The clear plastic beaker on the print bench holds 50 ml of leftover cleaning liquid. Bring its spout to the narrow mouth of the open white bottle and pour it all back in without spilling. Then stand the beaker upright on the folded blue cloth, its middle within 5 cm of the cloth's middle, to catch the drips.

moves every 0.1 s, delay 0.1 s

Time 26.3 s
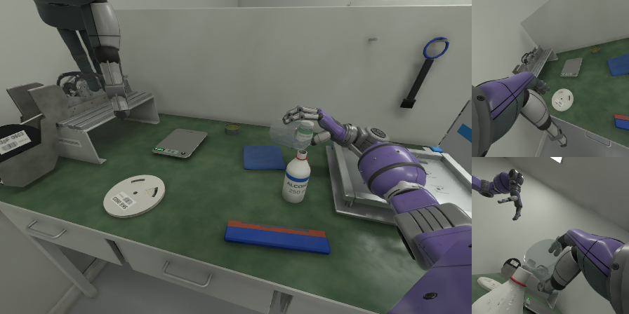C536 R540569372408537512463407505068t515505624i522588625m504589625r488585622e585578297 L462523313500600500548500413096t515512623i521394624m504394625r487393622e416494245

hold
hold
hold
hold
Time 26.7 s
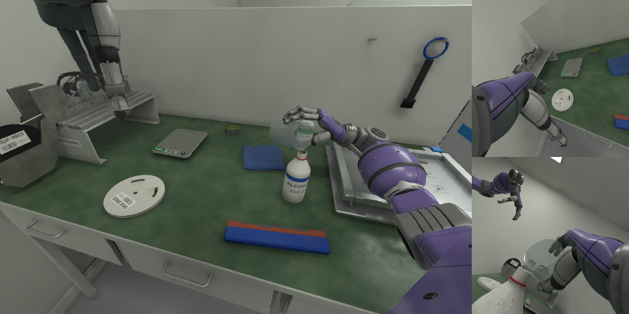C536 R540569372408537512463407505068t516505624i521588625m504589625r488585622e585578297 L462523313500600500548500413096t515512623i521394624m504394625r487393622e416494245

hold
hold
hold
hold
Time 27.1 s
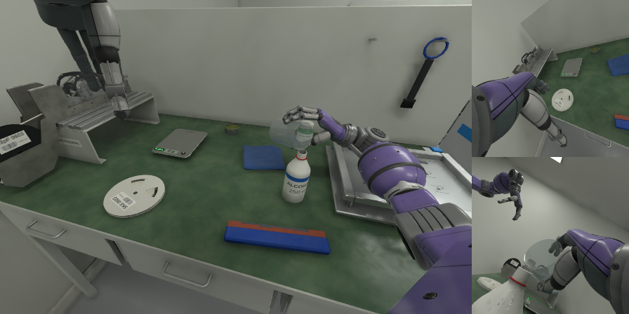C536 R540569372408537512463407505068t516505624i521588625m504589625r488585622e585578297 L462523313500600500548500413096t515512623i521394624m504394625r487393622e416494245

hold
hold
hold
hold
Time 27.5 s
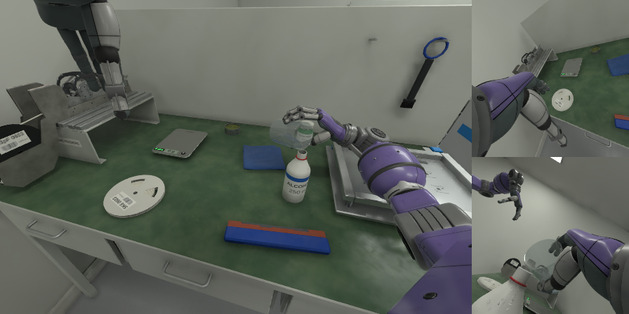C536 R540569372408537512463407505068t516505624i521588625m504589625r488585622e585578297 L462523313500600500548500413096t515512623i521394624m504394625r487393622e416494245

hold
hold
hold
hold
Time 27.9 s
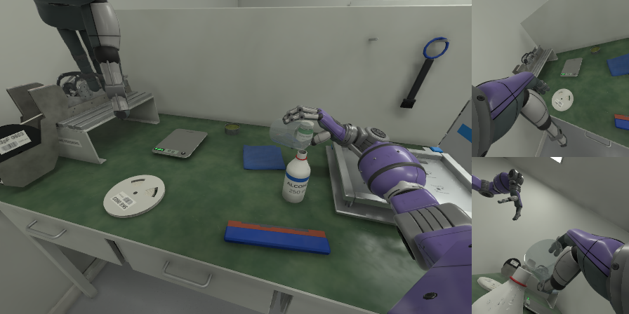C536 R540569372408537512463407505068t516505624i521588625m504589625r488585622e585578297 L462523313500600500548500413096t515512623i521394624m504394625r487393622e416494245

hold
hold
hold
hold
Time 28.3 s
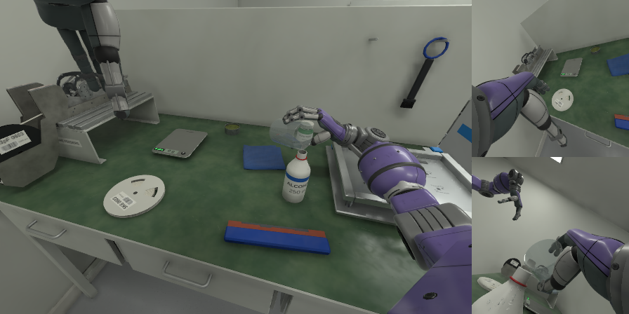C536 R540569372408537512463407505068t516505624i521588625m504589625r488585622e585578297 L462523313500600500548500413096t515512623i521394624m504394625r487393622e416494245

hold
hold
hold
hold
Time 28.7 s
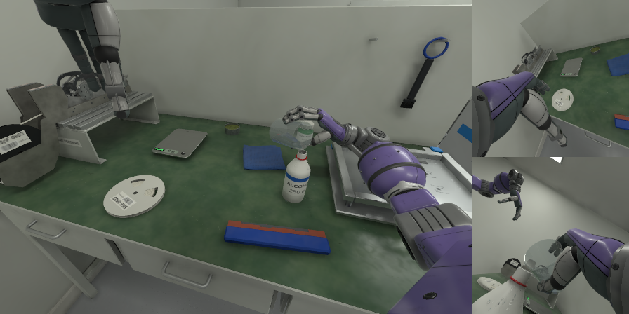C536 R540569372408537512463407505068t516505624i521588625m504589625r488585622e585578297 L462523313500600500548500413096t515512623i521394624m504394625r487393622e416494245

hold
hold
hold
hold
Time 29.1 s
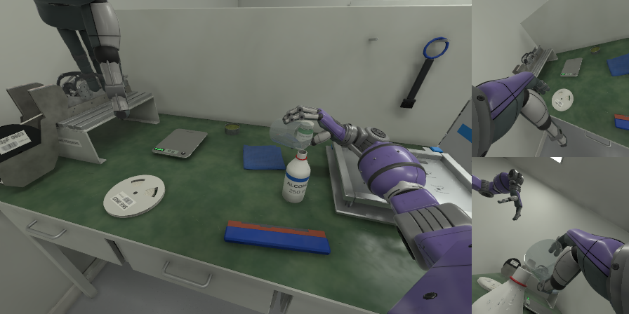C536 R540569372408537512463407505068t516505624i521588625m504589625r488585622e585578297 L462523313500600500548500413096t515512623i521394624m504394625r487393622e416494245

hold
hold
hold
hold
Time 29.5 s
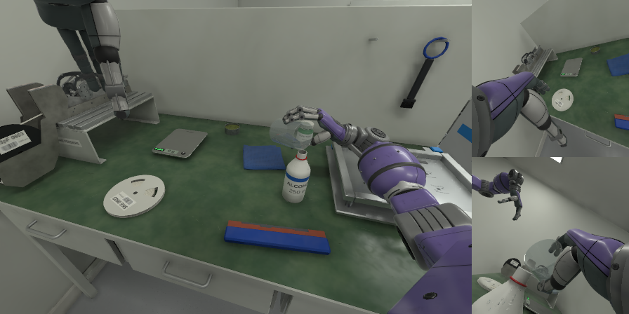C536 R540569372408537512463407505068t516505624i521588625m504589625r488585622e585578297 L462523313500600500548500413096t515512623i521394624m504394625r487393622e416494245

hold
R501500500501501501500
R501500500503501502500
hold
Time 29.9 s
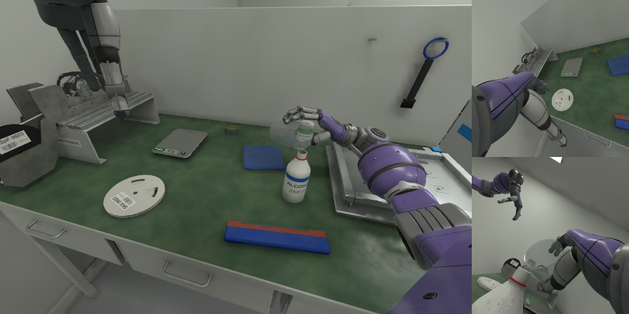C536 R540569372408537513464407505068t516505624i521588625m504589625r488585622e584578297 L462523313500600500548500413096t515512623i521394624m504394625r487393622e416494245

hold
hold
hold
hold
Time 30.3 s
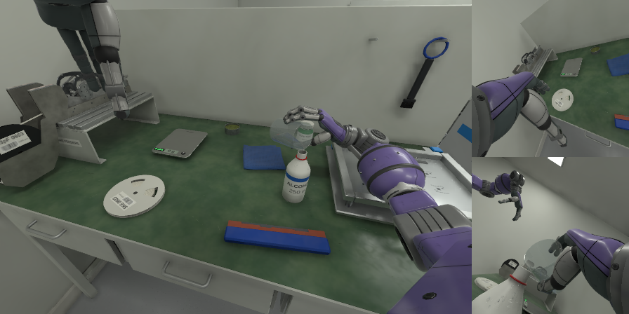C536 R540569372407536513465407503068t516505624i521588625m504589625r488585622e584578297 L462523313500600500548500413096t515512623i521394624m504394625r487393622e416494245

hold
hold
hold
hold
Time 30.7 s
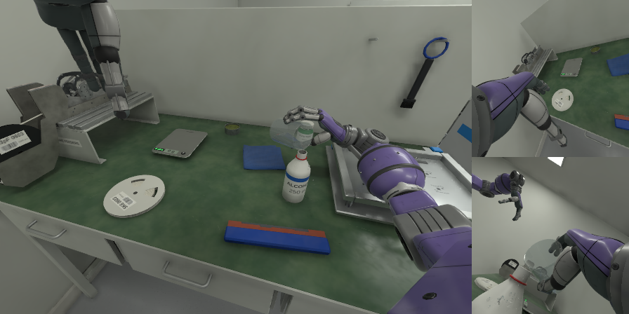C536 R540569372407536513465407503068t516505624i521588625m504589625r488585622e584578297 L462523313500600500548500413096t515512623i521394624m504394625r487393622e416494245

hold
hold
hold
R500499499501501500500
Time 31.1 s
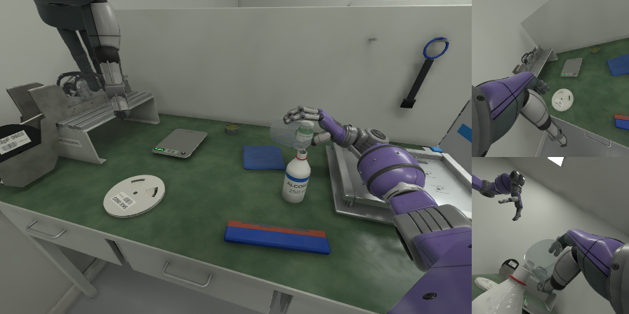C536 R540569372407536513465407503068t516505624i521588625m504589625r488585622e584578297 L462523313500600500548500413096t515512623i521394624m504394625r487393622e416494245

R501499499502500501500
R501499499502500501500
hold
hold
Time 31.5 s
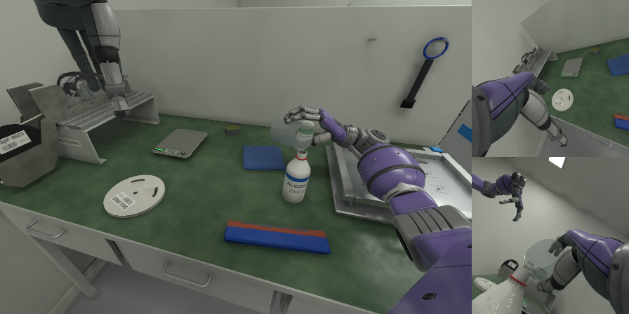C536 R540568372407535514465406501068t516505624i521588625m504589625r488585622e584579297 L462523313500600500548500413096t515512623i521394624m504394625r487393622e416494246

hold
hold
hold
hold
